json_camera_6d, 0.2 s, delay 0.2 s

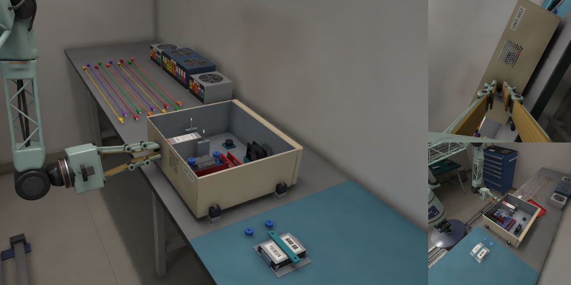R -194 28 1126, 87 -22 44, 10 96 27, 19. Base. Camera 1512, 5 -85 -52
{"arm": {"position": [-0.194, 0.028, 1.126], "rotation": [0.480, 0.192, -0.856, 0.104, 0.956, 0.273], "gripper": 0.019}, "base": [0.000, 0.000, 0.000]}

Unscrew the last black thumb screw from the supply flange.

{"arm": {"position": [-0.193, 0.033, 1.128], "rotation": [0.444, 0.734, -0.514, -0.209, 0.642, 0.738], "gripper": 0.019}, "base": [0.000, 0.000, 0.001]}
